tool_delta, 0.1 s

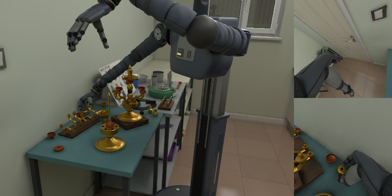R -395 631 1512, 2 91 -42, -100 0 -5, 16, tips 15 23 124, 15 65 125, 7 44 66, -10 40 58, -21 39 53. L -184 108 809, 0 100 0, 84 0 54, 96, tips 15 12 123, 21 -106 124, 4 -106 125, -13 -107 122, -28 -104 102. Base. Camera 656, 1 33 94, 100 -3 0

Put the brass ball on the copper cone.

R512498479502500495485t502520495i503482494m500500498r500501499l500501499 L500500500
